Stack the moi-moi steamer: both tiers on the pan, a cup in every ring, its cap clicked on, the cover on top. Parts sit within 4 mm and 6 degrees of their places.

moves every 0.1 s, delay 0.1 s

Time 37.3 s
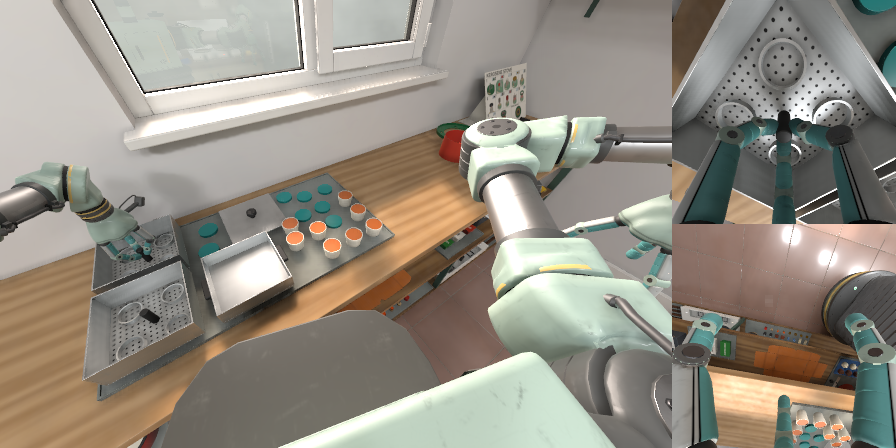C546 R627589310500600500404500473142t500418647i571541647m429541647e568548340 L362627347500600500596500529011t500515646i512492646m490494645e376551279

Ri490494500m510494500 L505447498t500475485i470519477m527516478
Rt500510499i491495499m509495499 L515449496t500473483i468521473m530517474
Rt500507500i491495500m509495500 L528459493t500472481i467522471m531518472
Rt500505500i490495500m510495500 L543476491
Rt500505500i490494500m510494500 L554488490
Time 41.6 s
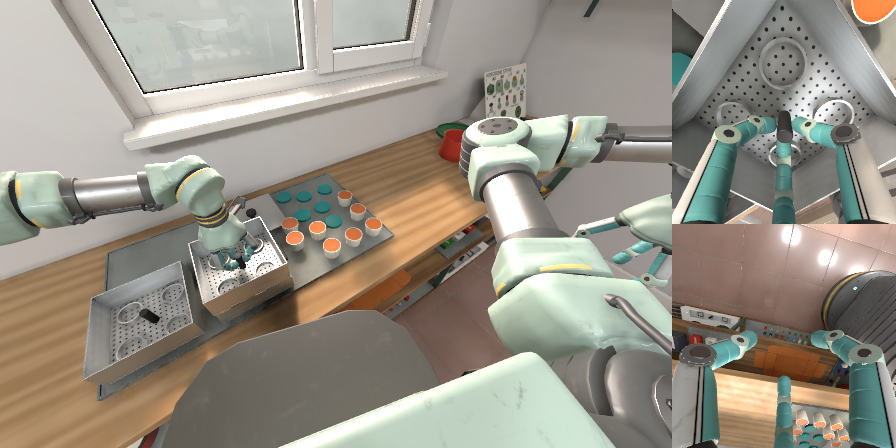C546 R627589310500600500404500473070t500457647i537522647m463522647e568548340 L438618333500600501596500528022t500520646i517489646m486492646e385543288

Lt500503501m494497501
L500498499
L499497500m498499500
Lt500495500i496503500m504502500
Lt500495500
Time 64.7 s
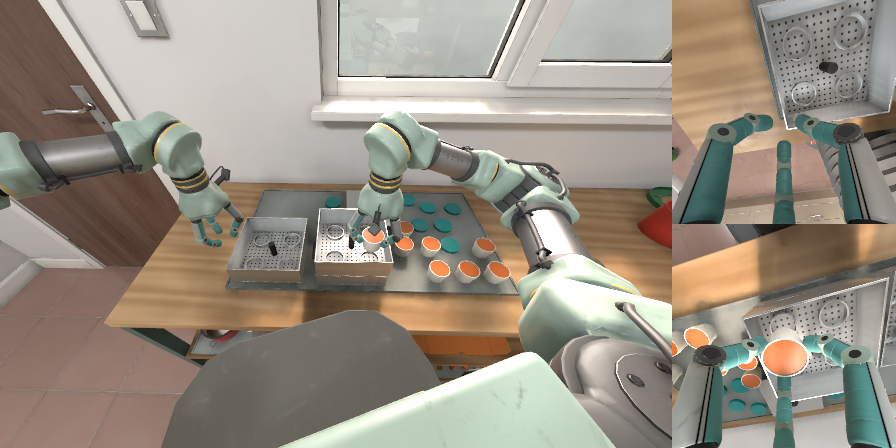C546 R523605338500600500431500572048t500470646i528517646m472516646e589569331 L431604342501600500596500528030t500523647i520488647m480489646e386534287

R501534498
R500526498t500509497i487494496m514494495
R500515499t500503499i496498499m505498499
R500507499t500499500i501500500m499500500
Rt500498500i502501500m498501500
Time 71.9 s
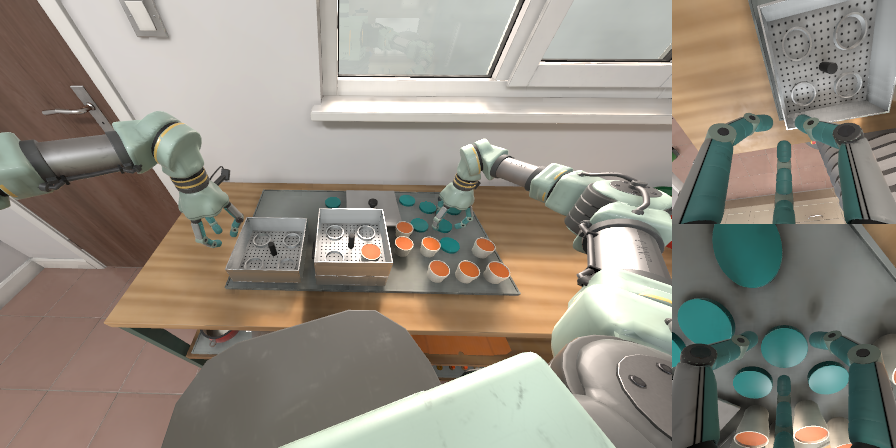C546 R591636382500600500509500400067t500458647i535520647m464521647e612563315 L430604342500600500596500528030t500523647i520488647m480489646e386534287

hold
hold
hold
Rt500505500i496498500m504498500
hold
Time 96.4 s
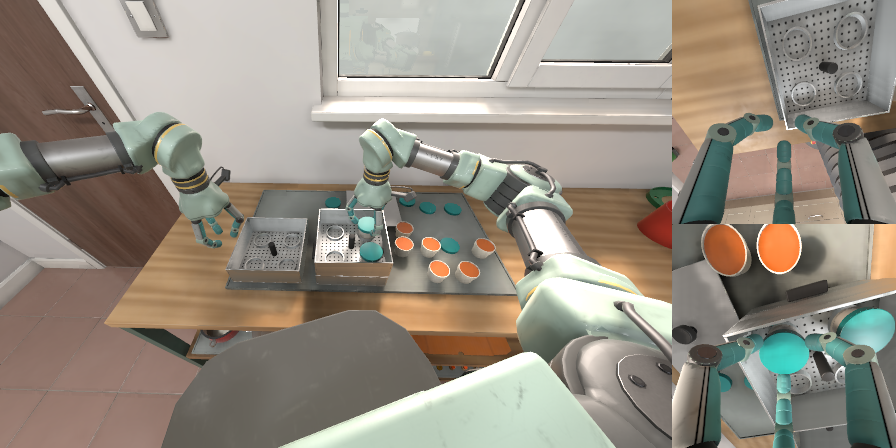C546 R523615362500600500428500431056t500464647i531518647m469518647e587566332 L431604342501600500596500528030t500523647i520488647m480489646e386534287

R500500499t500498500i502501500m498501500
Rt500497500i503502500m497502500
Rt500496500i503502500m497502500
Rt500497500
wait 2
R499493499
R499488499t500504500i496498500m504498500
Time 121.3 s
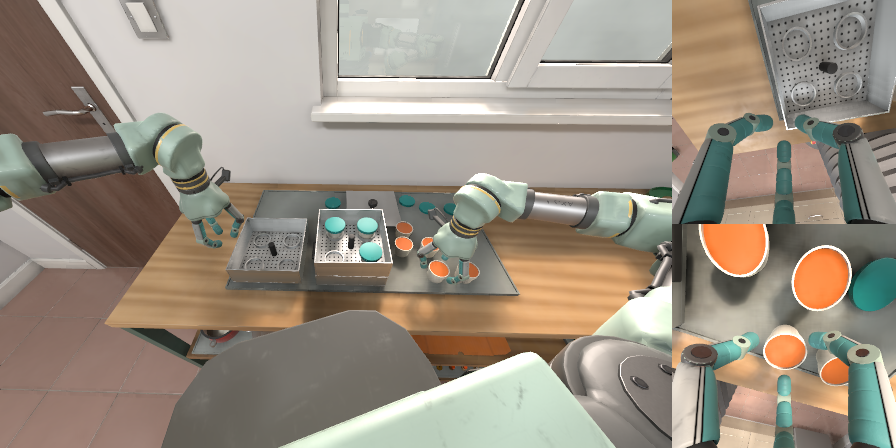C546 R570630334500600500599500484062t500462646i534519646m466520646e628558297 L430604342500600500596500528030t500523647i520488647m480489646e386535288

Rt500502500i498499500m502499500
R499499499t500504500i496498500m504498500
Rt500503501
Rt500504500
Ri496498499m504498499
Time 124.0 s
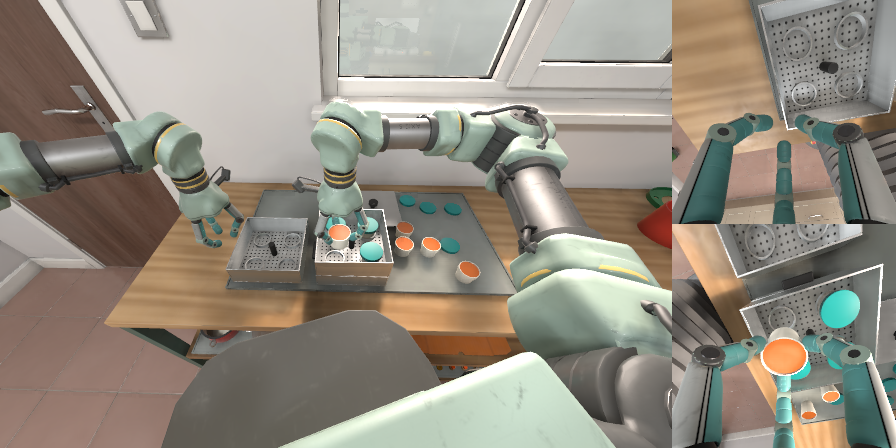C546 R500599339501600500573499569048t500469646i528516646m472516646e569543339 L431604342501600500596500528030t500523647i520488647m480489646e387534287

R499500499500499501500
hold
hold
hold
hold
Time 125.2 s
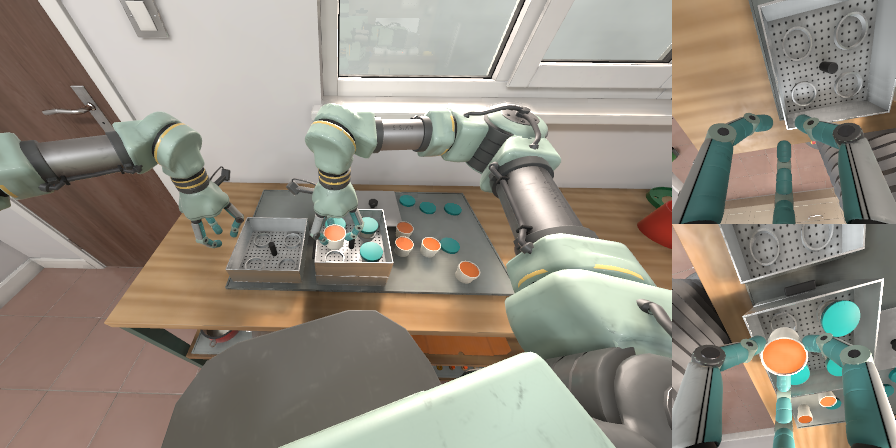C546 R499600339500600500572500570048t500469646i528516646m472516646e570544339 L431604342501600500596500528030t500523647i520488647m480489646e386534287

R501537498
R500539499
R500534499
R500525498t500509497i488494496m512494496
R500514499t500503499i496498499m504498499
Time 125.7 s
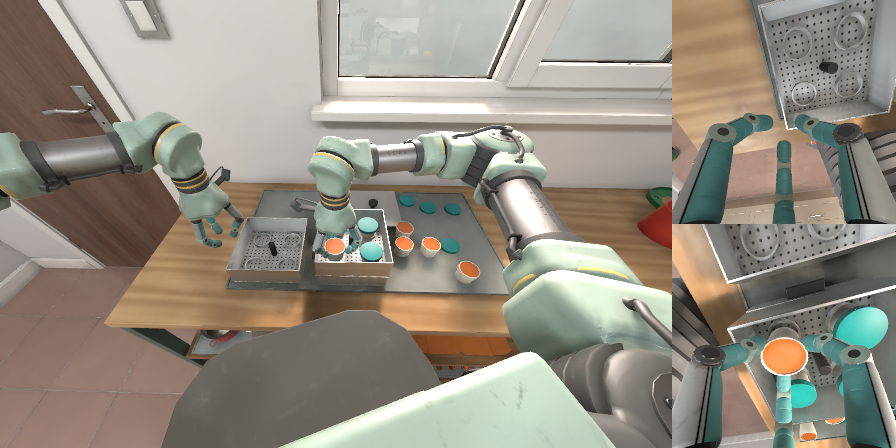C546 R499615339500600500572500570048t500469646i528516646m472516646e569554339 L431604342501600500596500528030t500523647i520488647m480489646e386534287

R500506499t500499500i501500500m499500500
Rt500498500i502501500m498501500
Rt500497500i503502500m497502500
R501500499t500496500i503502500m497502500
Rt500495500i504502500m497502500
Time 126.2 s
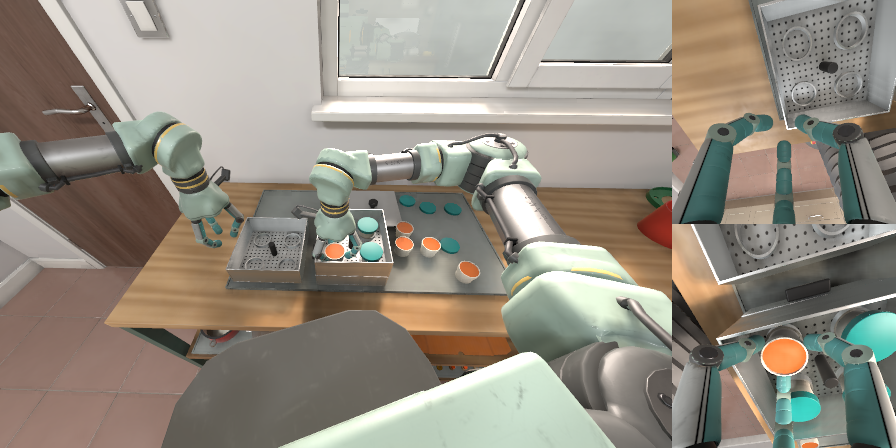C546 R499618339500600500572500570054t500466646i531517647m469517647e569555339 L431604342501600500596500528030t500523647i520488647m480489646e386534287

hold
hold
R500482499i500501500m499501500
R501466499t500497500i502502500m497502500e500482500
R506453501500500500500e505474499
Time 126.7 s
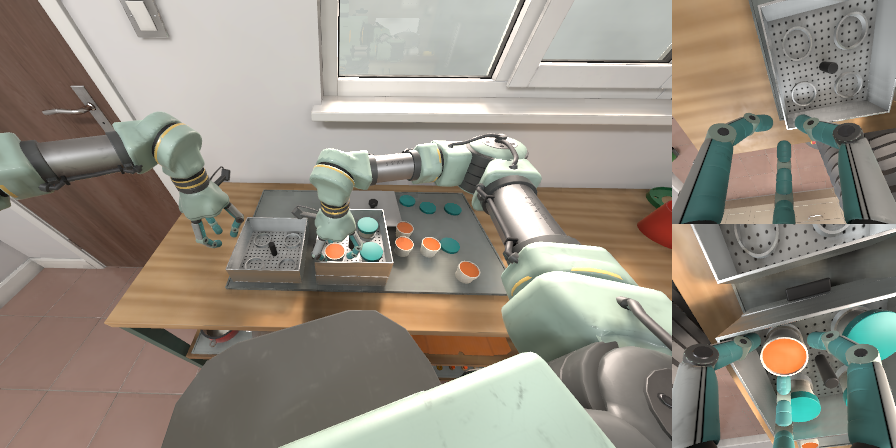C546 R499615339500600500572500570062t500461646i534519647m467519647e570552339 L431604342501600500596500528030t500523647i520488647m480489646e386534287

R515452502e512473496
R529463506499499500500
R543481509
R555496512499498500500
R562505514
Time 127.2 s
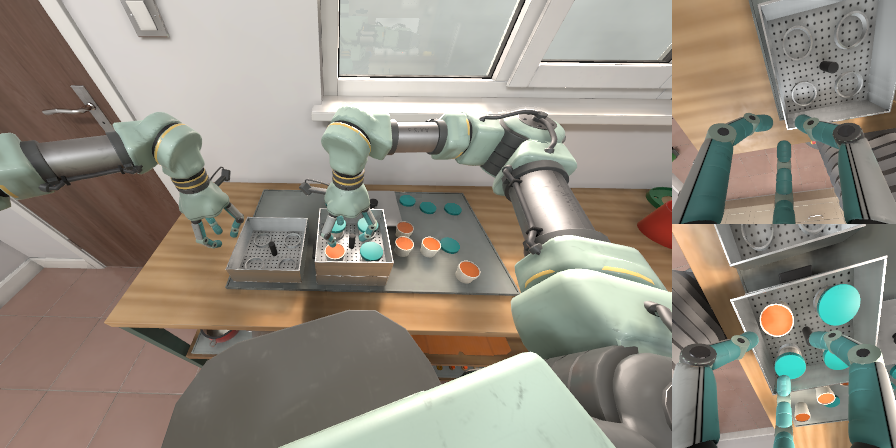C546 R510600341500600500571500570067t500459646i536520647m464520647e583544335 L431604342501600500596499528030t500523647i520488647m480489646e387534287

R564510514500498499500
R564512514500498499500
R564512514
R564513514500498500500
R563515514501498500500
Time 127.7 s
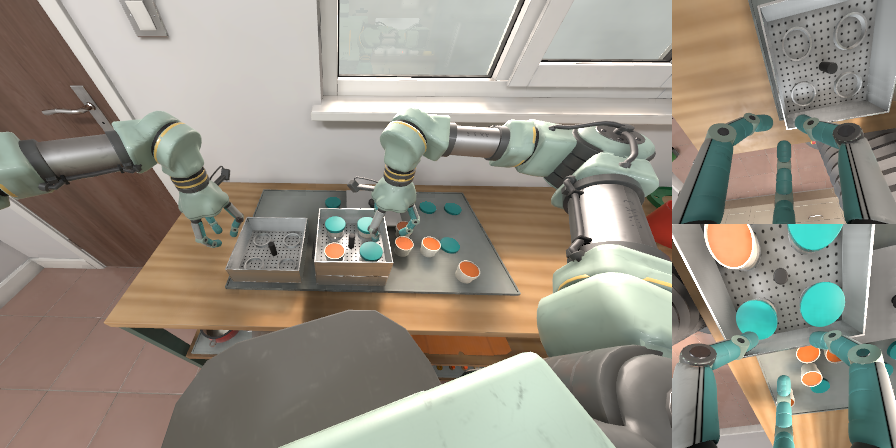C546 R537605348500600499569501572067t500459646i536520647m464520647e605546323 L431603342501600500596500528030t500523647i520488647m480489646e386534287

R562518514501498500500
R561521514500498499500
R561523514500498499500
R560524514500498499500
R560525513
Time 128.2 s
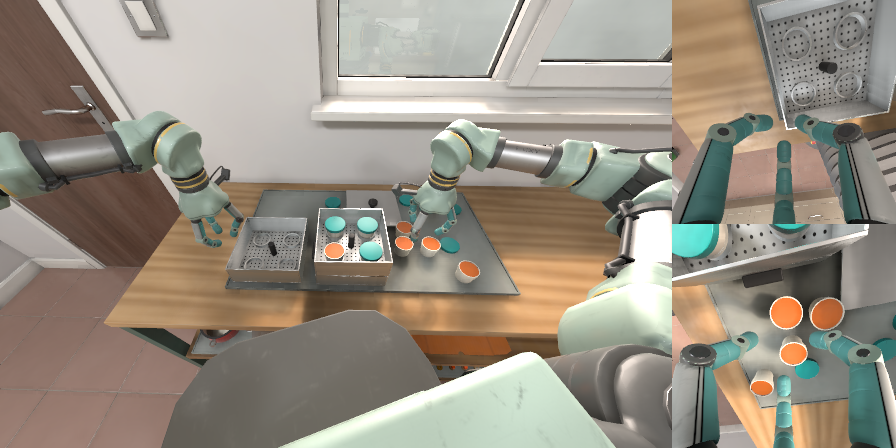C546 R564614354500600499567501574067t500459646i536520647m464520647e620550309 L431603342501600500596500528030t500523647i520488647m480489646e386534287

R559524513501498500500
R557524512
R545525509501498500500
R531525506
R516518503500499499500
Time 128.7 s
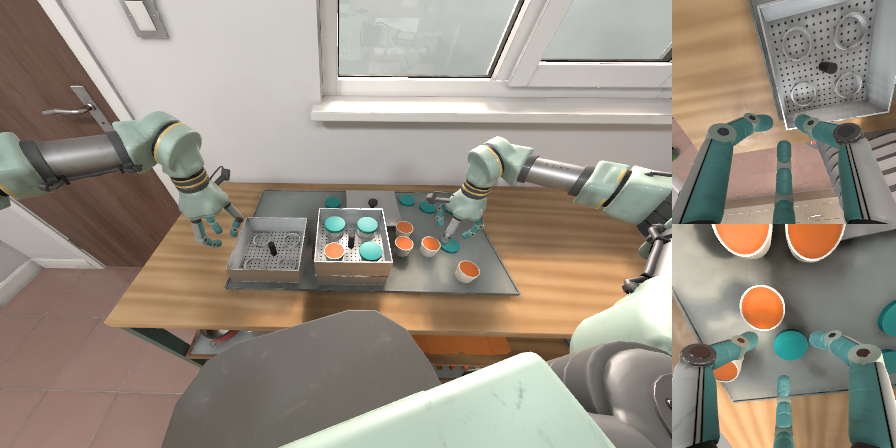C546 R587625360499600500565501576067t500459646i536520647m464520647e625554301 L430603342500600500596500528030t500523647i520488647m480489646e386534287

R506509501
hold
hold
hold
hold
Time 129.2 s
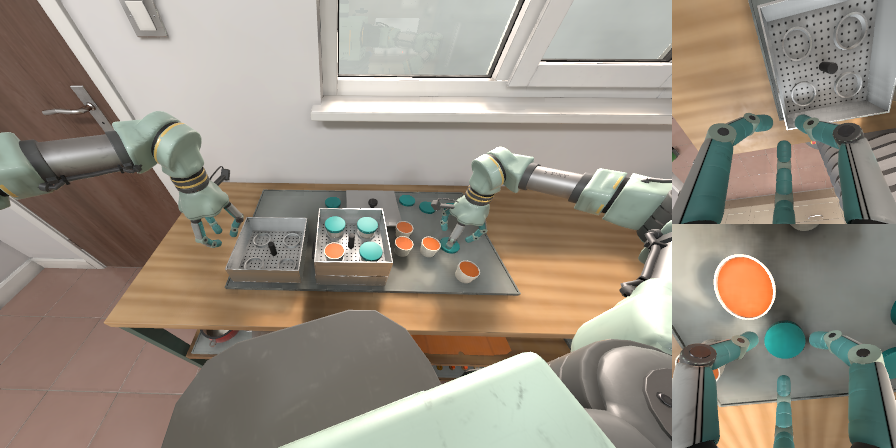C546 R590629360500600499564500577067t500459646i536520647m464520647e625554302 L430603342500600500596500528030t500523647i520488647m480489646e386534287

hold
hold
R499498499
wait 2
R499507499
R499516500501500500500
R500521500
R500519499t500504500i496498500m504498500
R499512499
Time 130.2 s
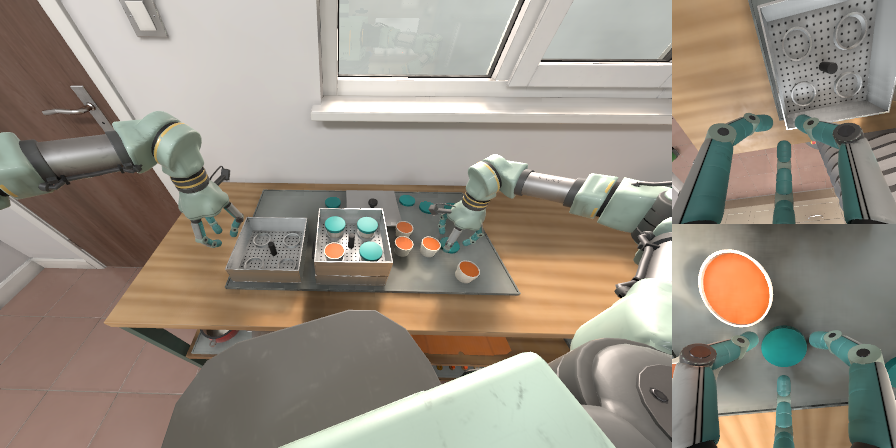C546 R590636361500600500564500576066t500459646i535520647m465520647e625556302 L430603342500600500596500528030t500523647i520488647m480489646e386534287

R499507499t500504500i496498500m504498500
Rt500504500i496497500m504498500
Rt500504500i496497500m504498500
Rt500502500i499499500m501499500
Rt500503500i495497499m505497499
Rt500504499i494497498m506497498
Rt500505499i493496498m507496498
R500492498
R500478498
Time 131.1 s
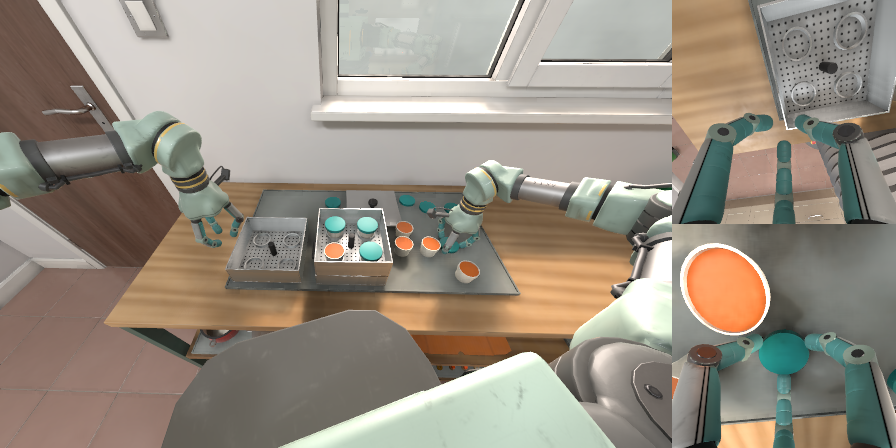C546 R590638361500600500564500577055t500464647i531518646m469518646e624557303 L430603342500600500596500528030t500523647i520488647m480489646e386534287

R494464498
R484455496
R469456492500501500500
R455462487500502500500
R443468485500502500500
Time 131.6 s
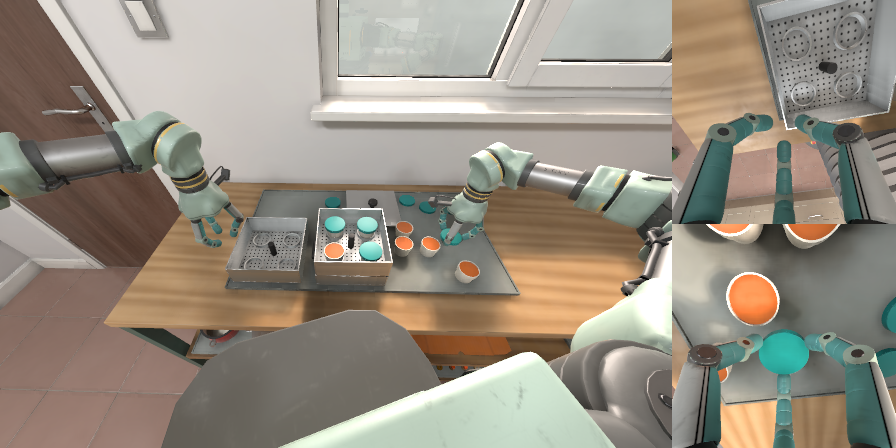C546 R583623359500600500565500576055t500464647i531517646m469518646e624553303 L430603342500600500596500528030t500523647i520488647m480489646e386534287

R438471484500502500500
R436472484500502500500
R436472483500502500500e470487532
R436475482499502500500
R435479482499502500500
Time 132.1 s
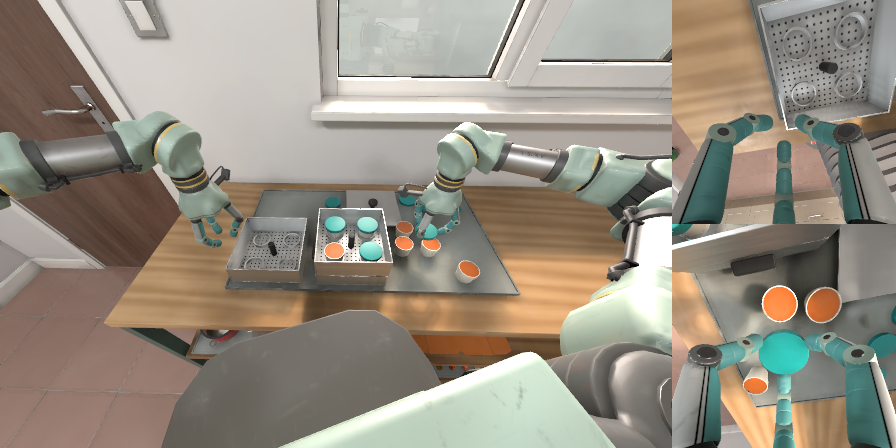C546 R557611353500600501567499574055t500464647i531517646m469518646e614548315 L430604342500600500596500528030t500523647i520488647m480489646e386534287

R434485482500503501500
R432490482
R432494482500502501500
R431496482500502500500
R432497482500502500500
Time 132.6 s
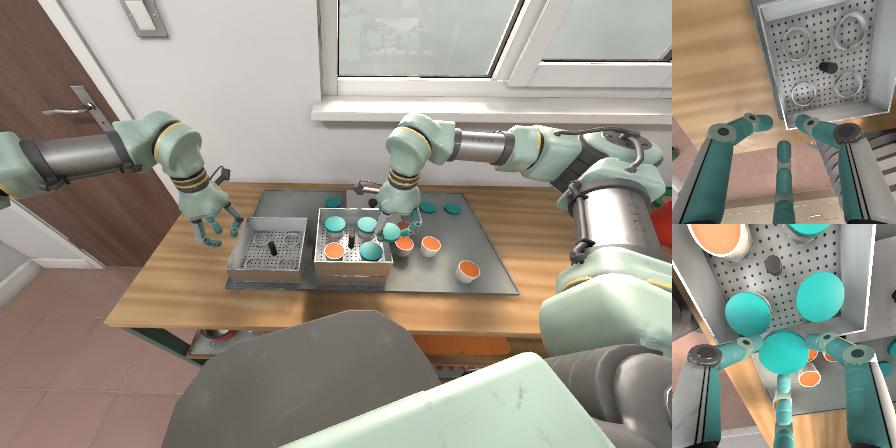C546 R529606346500600501570500572055t500464647i531517646m469518646e594547330 L431603342500600500596500528030t500523647i520488647m480489646e386534287

R432497482500502500500
R438498484500502500500
R447498486
R463499490500501501500
R480500493
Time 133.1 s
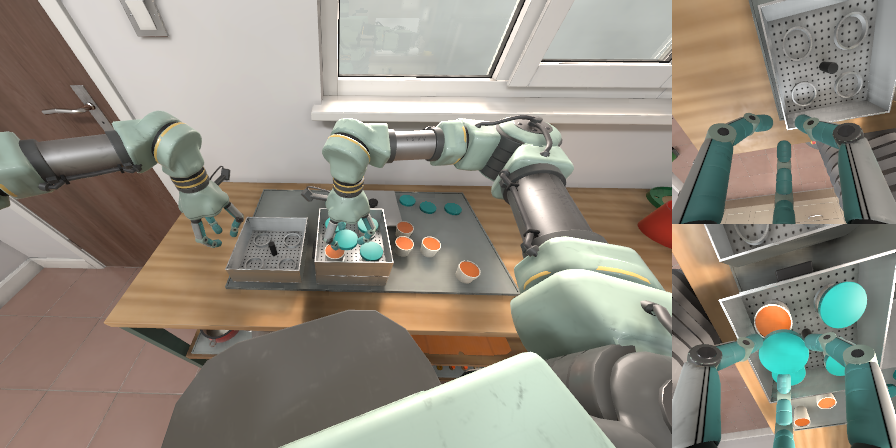C546 R502606340501600501572499570055t500464647i531517646m469518646e571547339 L431603342501600500596500528030t500523647i520488647m480489646e387534287

R492501497
hold
hold
hold
R501499499
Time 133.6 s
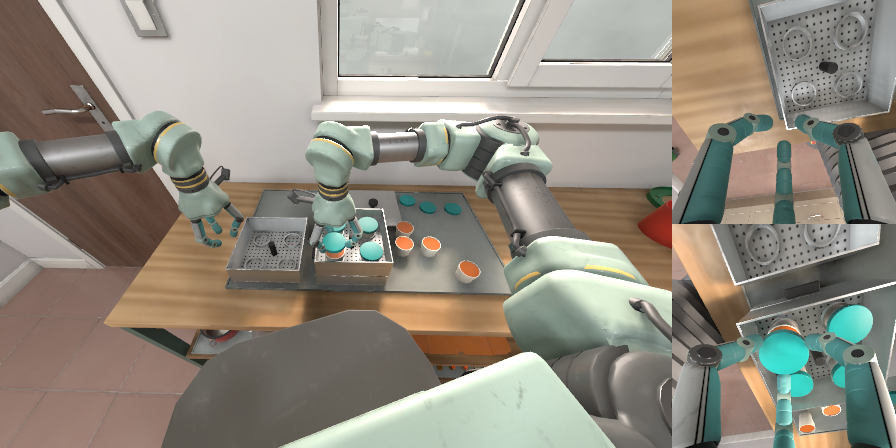C546 R499606339500600500572500570055t500464647i531517646m469518646e569547339 L431603342501600500596500528030t500523647i520488647m480489646e386534287

hold
R501504499
R501512499
R501518499i494498499m505496499
R501519499
R500516499
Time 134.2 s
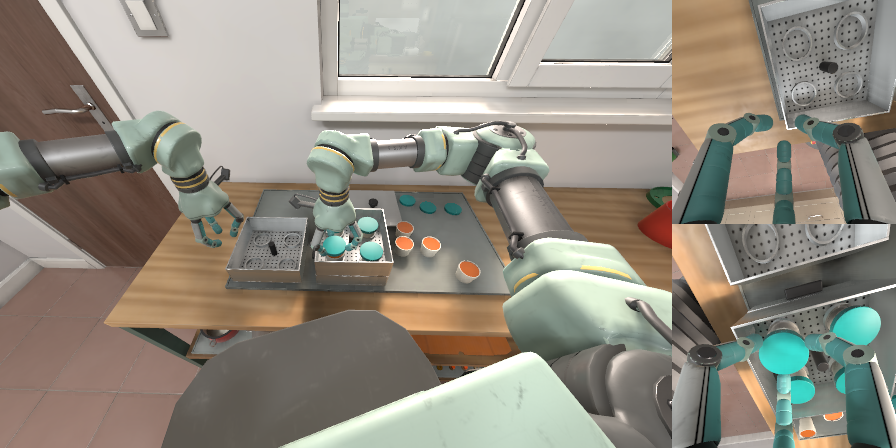C546 R499612339500600500572500570055t500464647i530518646m469517647e569551339 L431603342501600500596500528030t500523647i520488647m480489646e386534287

R500511499
R500506499t500502499i497498499m503498499
R500503499t500499500i501500500m501500500
Rt500498500i502501500m499501500
Rt500497500i503501500m498502500
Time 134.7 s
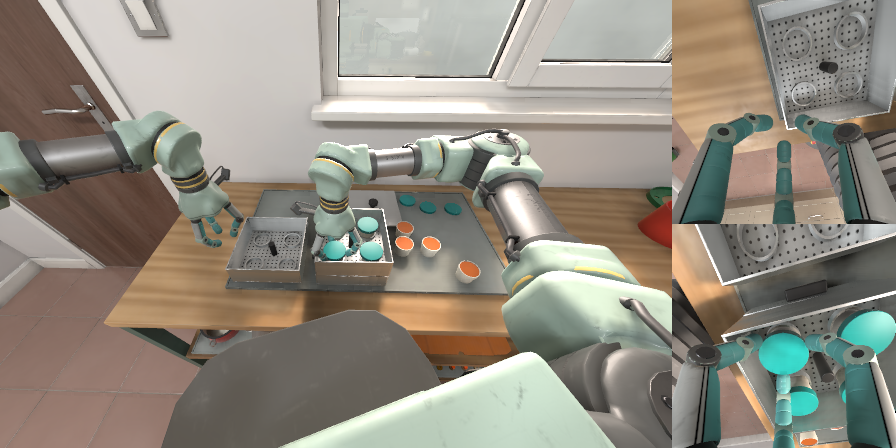C546 R499615339500600500572500570058t500463647i531519647m467518647e569553339 L431603342501600500596500528030t500523647i520488647m480489646e386534287

Rt500496500i503502500m497502500
Rt500497500
Ri502501500
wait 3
R501499499
hold
hold
R501494499
R501489499t500504500i497498500m504498500
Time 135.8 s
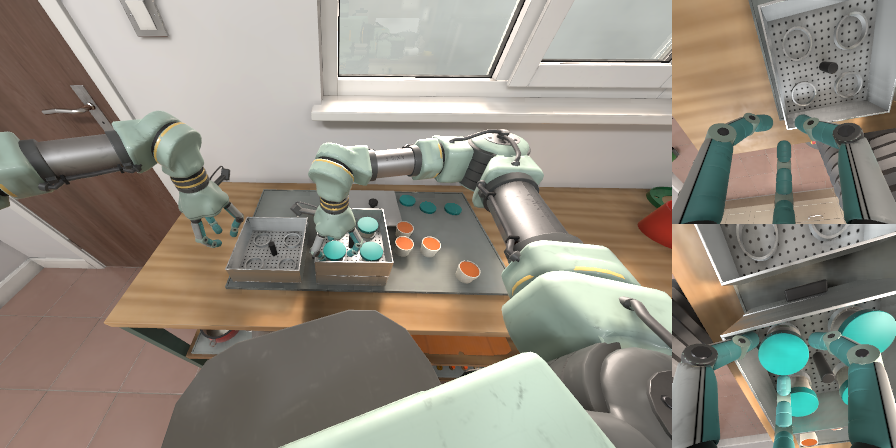C546 R499615339500600500572500570065t500460647i534520647m465520647e569553339 L431603342501600500596500528030t500523647i520488647m480489646e386534287

R501488499t500508500i494496500m506497500
Rt500504499i495497499m505497499
Rt500502500i498499500m502499500
R500500499t500505500i496498500m504498500
R500504499t500504500
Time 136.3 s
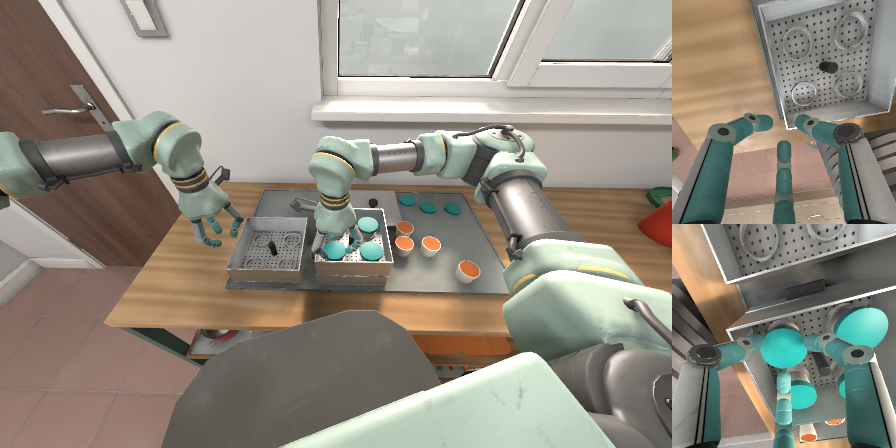C546 R499612339500600500572500570053t500466646i529517646m470517646e570551339 L431603342501600500596500528030t500523647i520488647m480489646e386534287

R500507499t500504500m504498500
R500509499t500503499i495497498m506497498
R501510499t500508498i490494497m510494497
R501511499t500511497i486492495m515492495
R501510499499500499500t500510497m514492495
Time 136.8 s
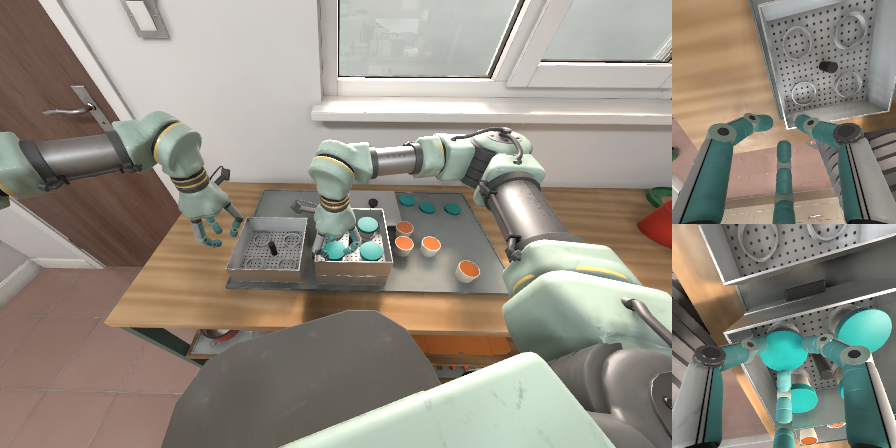C546 R499614340499600501572500570044t500472645i526515646m473515646e570552340 L431603342501600500596500528030t500523647i520488647m480489646e386534288

R501503499t500505498i491494497m510495497
R501495499t500498501i499499500m502499500e498500501
R501494499t500493501i504502501m496502501
R500494498t500492501i505503501m495503501
hold
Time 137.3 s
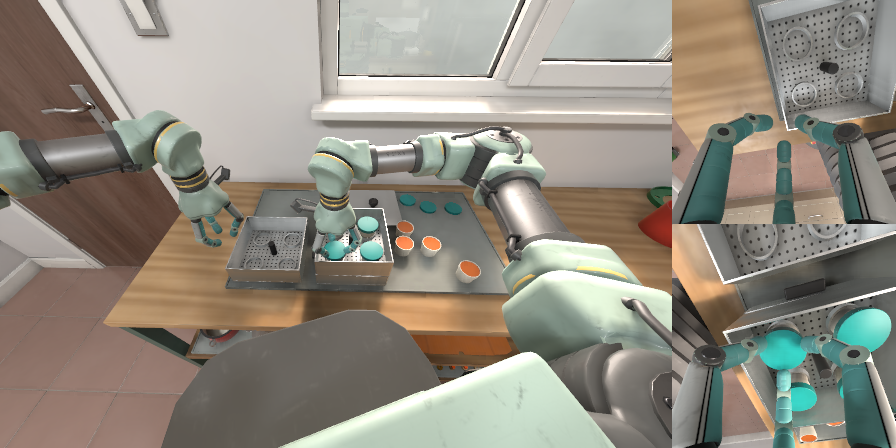C546 R499612339500600500572500569051t500466646i529516646m471516646e569552339 L431603342501600500596500528030t500523647i520488647m480489646e387534287

Rt500498500
hold
hold
R501484500 L514505506
R503470499 L529512512
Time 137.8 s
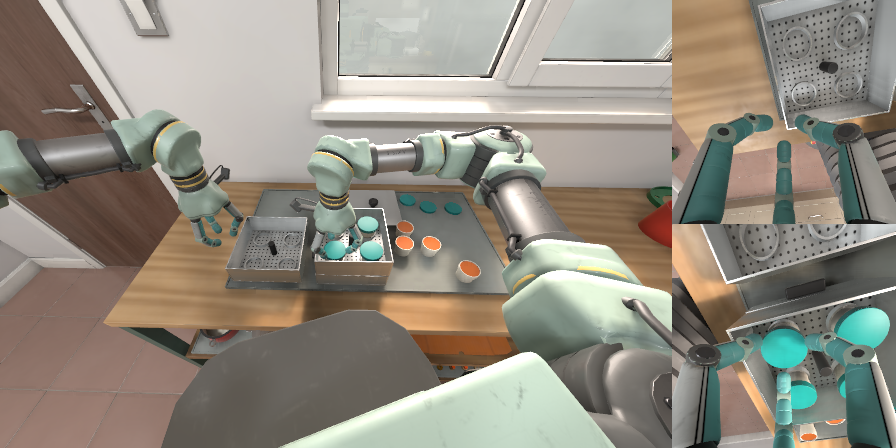C546 R499611339501600500572500570056t500464646i531518647m469518647e569551339 L431603342501600500596499529030t500523647i520488647m480489646e387534288

R513461499500500501500 L545518519
R526464499 L552521522501499501500
R542476499 L549519521
R554487499 L540516516
R561496498 L525510510
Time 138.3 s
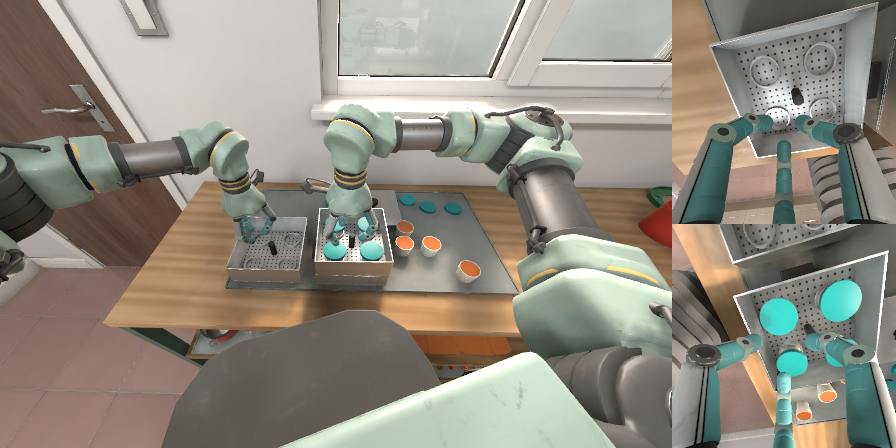C546 R511599339499600500572500570056t500464646i531518647m469518647e582543335 L450612350500600500596500529030t500523647i520488647m480489646e403540300

R563499498 L512506504
R563501498
R563501498
R564501498
R564501498
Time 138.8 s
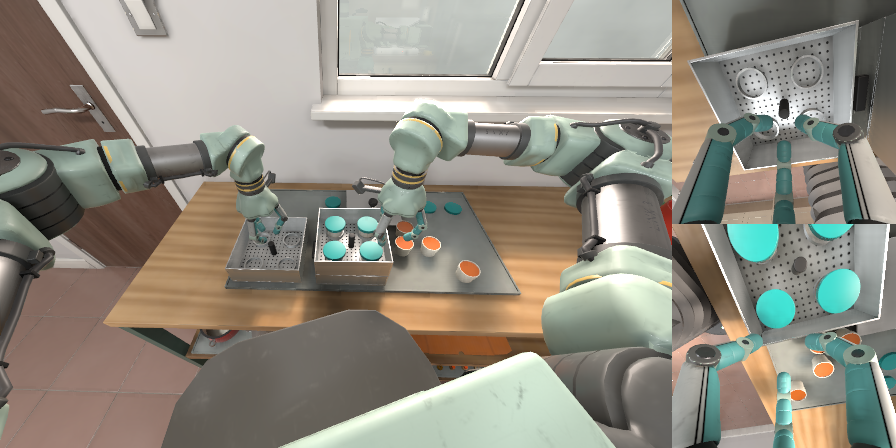C546 R539600339499600500572501570056t500464646i531518647m469518647e607543321 L453613352500600500596500529030t500523647i520488647m480489646e405541302

R564501499
R563501499
R563500499
R563501498
R563500498
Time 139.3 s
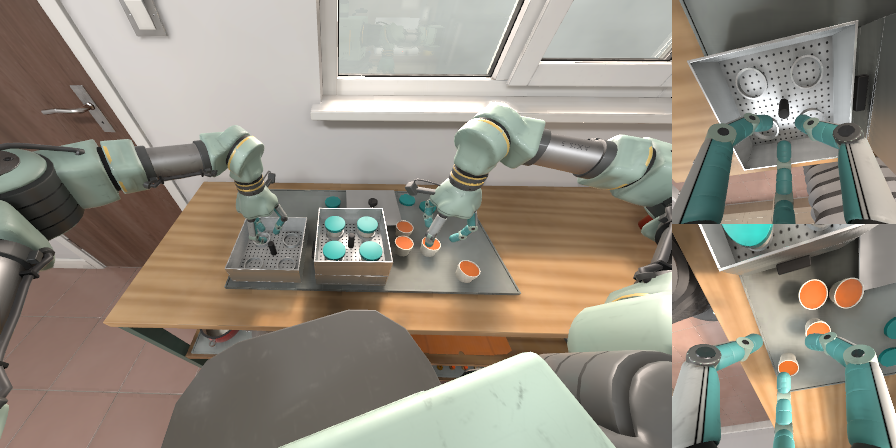C546 R566600339499600500572501570056t500464646i531518647m469518647e626546301 L453613352500600500596500529030t500523647i520488647m480489646e405541302

R562501498
R555500498
R545500499
R528499499
R514499499
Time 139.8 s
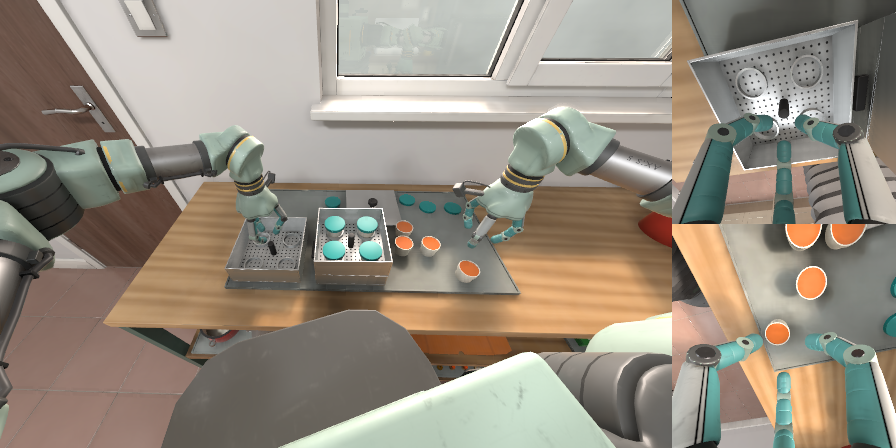C546 R588601338499600500572501570056t500464646i531518647m469518647e634550285 L453613352500600500596500529030t500523647i520488647m480489646e405541302

hold
hold
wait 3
R498498499
hold
hold
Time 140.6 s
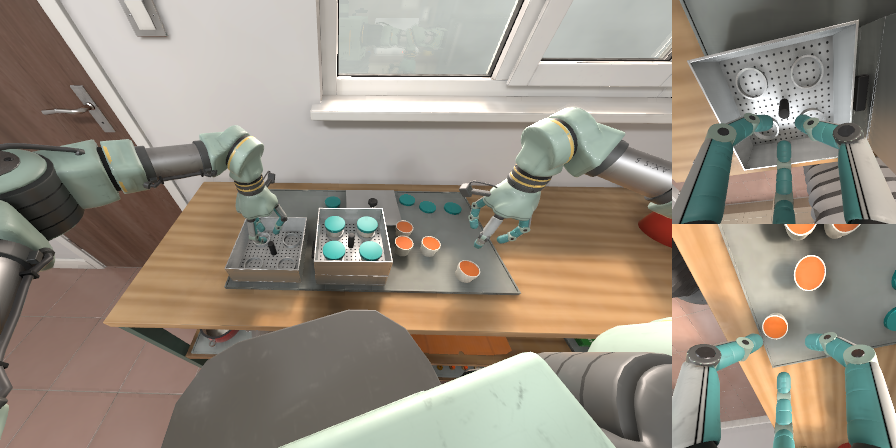C546 R589601338500600500572500570056t500464646i531518647m469518647e634550285 L453613352500600500596500529030t500523647i520488647m480489646e405541302

hold
hold
L500509499
L500519499
L499529499
L499532499500500499500
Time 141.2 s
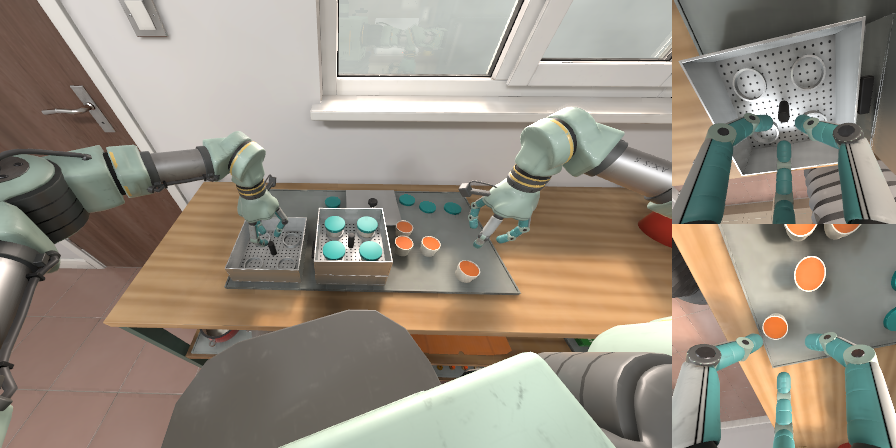C546 R589601338500600500572500570056t500464646i531518647m469518647e634550285 L453619352500600500596500529030t500523647i520488647m480489646e405545302

L499528499
L500522499t500495499i497502500m503502500
L500513499500500500500t500494499i496503500m504502500
Lt500494500m504502500
Lt500496500i496502500m504502500
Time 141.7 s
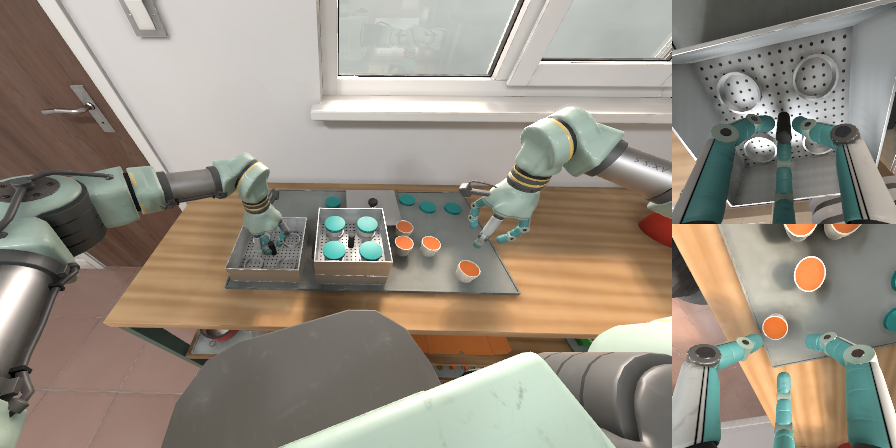C546 R589601338500600500572500570056t500464646i531518647m469518647e634550285 L453628352500600500596500529022t500518646i517491647m483490647e406551303

Lt500496500i496502500m504502500
Lt500495500i496502500m504502500
Lt500500501i496503500m504503500
Lt500499499i498501499m502501499
Lt500488493i485509491m515509491
Lt500476485i473515479m527515479
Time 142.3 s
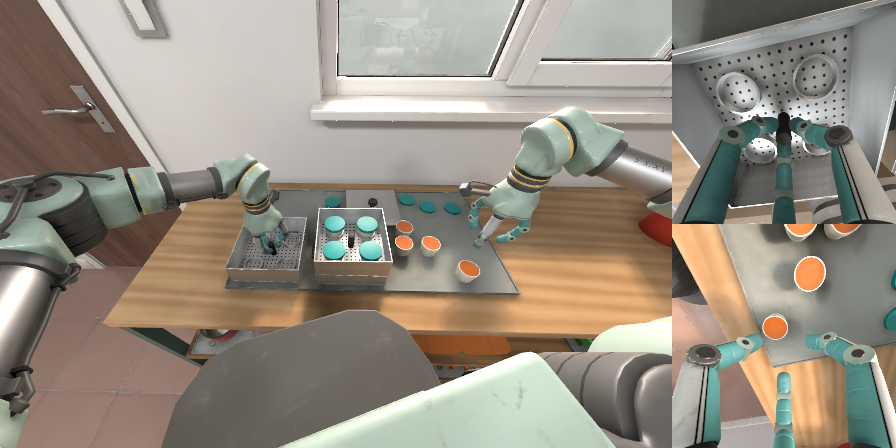C546 R589601338500600500572500570056t500464646i531518647m469518647e634550285 L453628352500600500596500529014t500515647i513493647m487493647e406551303

L499497499t500470480i466519470m534520470
L499487499t500472481m533519471
L500474499
L500457499t500473482
L500445498
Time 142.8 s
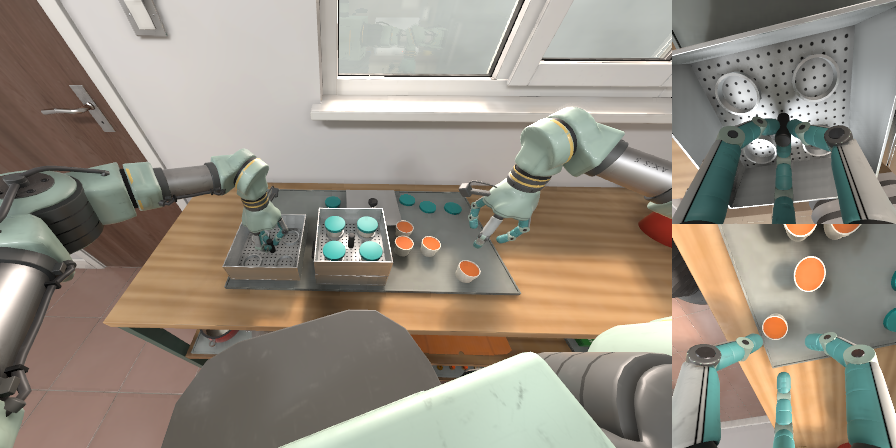C546 R589601338500600500572500570056t500464646i531518647m469518647e634550284 L453622352500600500596500529011t500512645i512493646m488493646e405547302

L501438499
L505439498
L517450498
L531463498
L546478498500499500500
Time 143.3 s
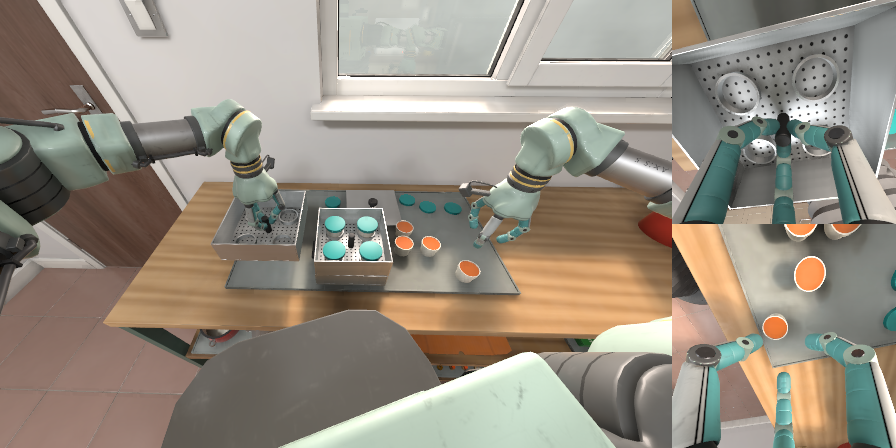C546 R589601338500600500572500570056t500464646i531518647m469518647e634550285 L458600352500600500596500529011t500512645i512493646m488493646e409532302

L555488498
L561494497
L562495497
L563496497
L562496497
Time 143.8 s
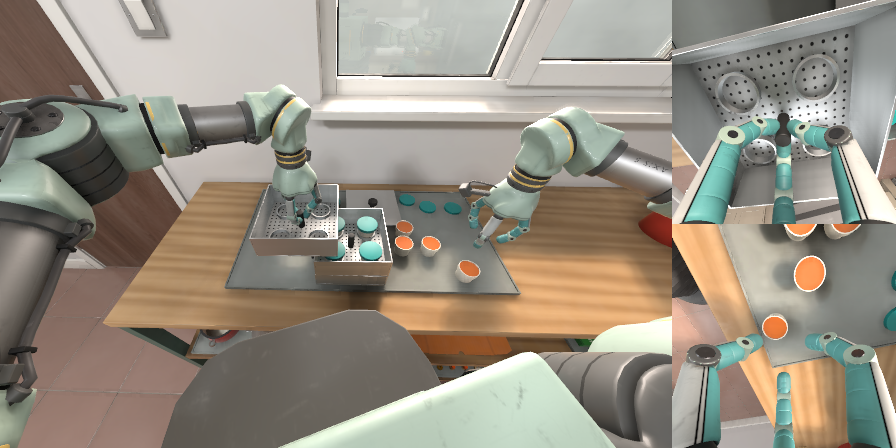C546 R589601338500600500572500570056t500464646i531518647m469518647e634550285 L483597351500600500595500530011t500512645i512493646m488493646e428531307

L562497497
L560496497
L552497497501499500500
L541497497
L524498498
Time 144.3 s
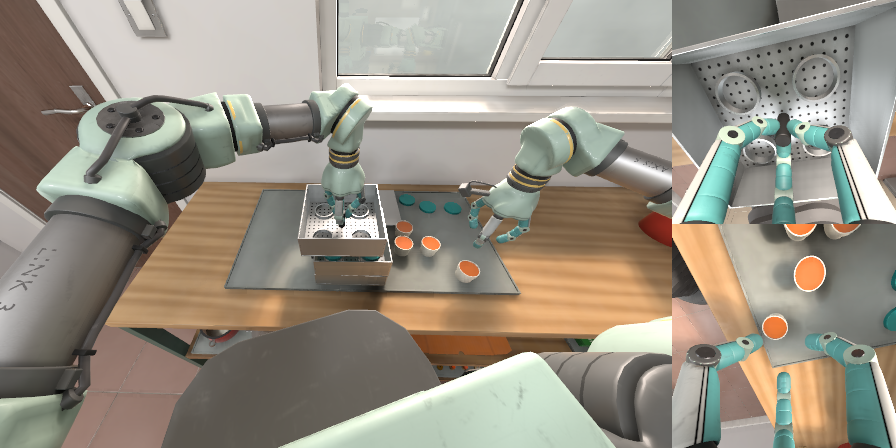C546 R589601338500600500572500570056t500464646i531518647m469518647e634550285 L507597351500600500595500531011t500512645i512493646m488493646e450532309

L510499498
L502500499
hold
hold
hold
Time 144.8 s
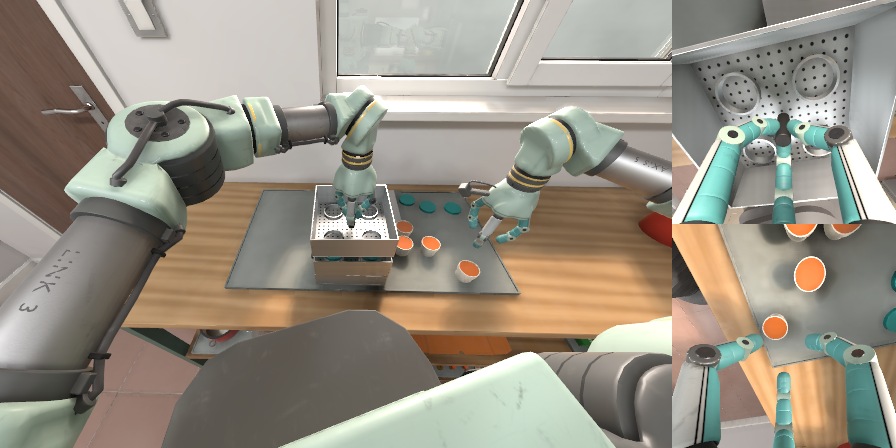C546 R589601338500600500572500570056t500464646i531518647m469518647e634550285 L510597351500600500595500531011t500512645i512493646m488493646e453532309

hold
hold
L498497497
hold
hold
hold
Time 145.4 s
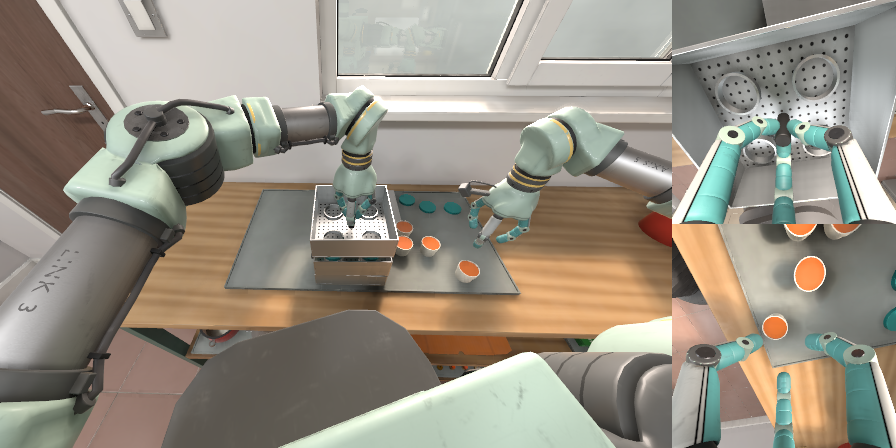C546 R589601338500600500572500570056t500464646i531518647m469518647e634550285 L510597350500600500595500531011t500512645i512493646m488493646e452532309

L500501498
L500504497500501500500
L500507497
L500507498
L499507498e502512503
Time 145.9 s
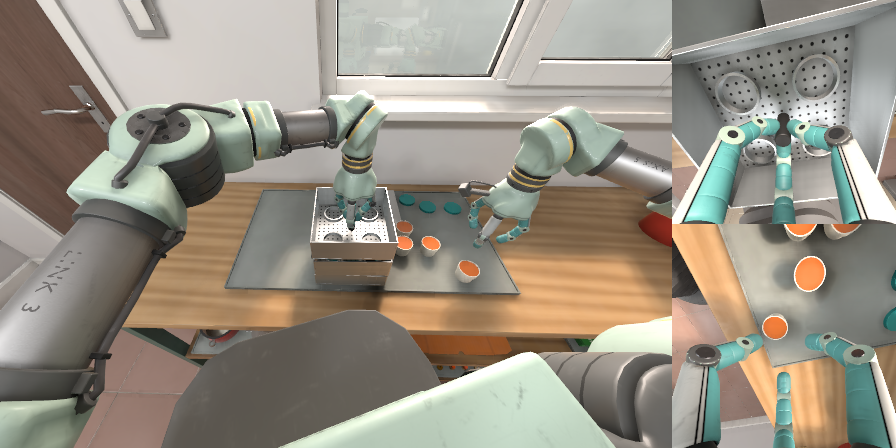C546 R589601338500600500572500570056t500464646i531518647m469518647e634550285 L510600350500600500595500530011t500512645i512493646m488493646e452534310

L499507498t500480488i474516480m526516480e503511503
L499505498t500493497i490506495m510506495
Lt500501500i501500500m499500500
Lt500502500i502499500m498499500
Lt500503500i502498500m498498500
